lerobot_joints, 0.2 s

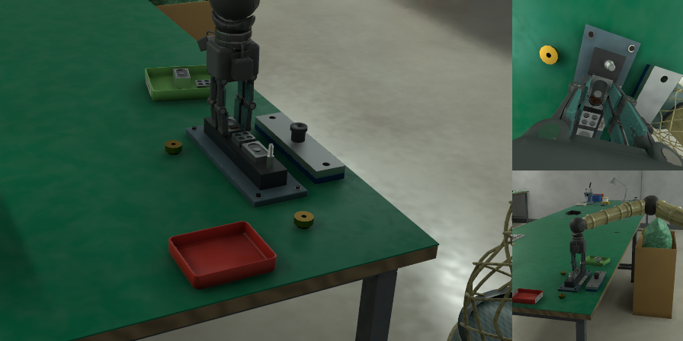R joints 106 29 71 91 104 79 -45, 803 -60 64, -1 0 -100, -97 -24 1, 32. Torso joints 461. Base. Camera 1086 1313 716, -21 -86 -47, -98 21 4
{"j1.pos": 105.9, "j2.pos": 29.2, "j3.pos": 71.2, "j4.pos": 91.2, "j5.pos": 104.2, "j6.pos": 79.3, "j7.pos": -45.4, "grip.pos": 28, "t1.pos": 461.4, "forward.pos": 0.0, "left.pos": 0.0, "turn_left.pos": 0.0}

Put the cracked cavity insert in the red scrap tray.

{"j1.pos": 107.0, "j2.pos": 29.3, "j3.pos": 71.7, "j4.pos": 91.2, "j5.pos": 105.0, "j6.pos": 80.2, "j7.pos": -45.6, "grip.pos": 0, "t1.pos": 461.4, "forward.pos": 0.1, "left.pos": 0.0, "turn_left.pos": 0.0}
